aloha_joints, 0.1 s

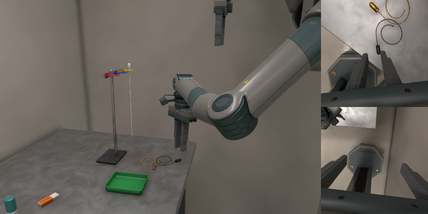R joints 154 9 -142 125 -33 44 -122, 436 -79 479, 0 0 -100, 0 -100 0, 128. L joints 41 29 -61 102 -133 100 -69, 543 157 74, 2 4 -100, 79 -61 -1, 29. Torso joints 925. Camera 324 1029 491, 32 -91 -27, -94 -33 0
[0.718, 0.500, -1.059, 1.777, -2.325, 1.740, -1.213, 0.23, 2.691, 0.149, -2.478, 2.174, -0.574, 0.767, -2.132, 1.00, 0.925]

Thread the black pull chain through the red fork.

[0.724, 0.476, -1.065, 1.754, -2.336, 1.734, -1.204, 0.23, 2.691, 0.150, -2.478, 2.174, -0.574, 0.767, -2.132, 1.00, 0.925]
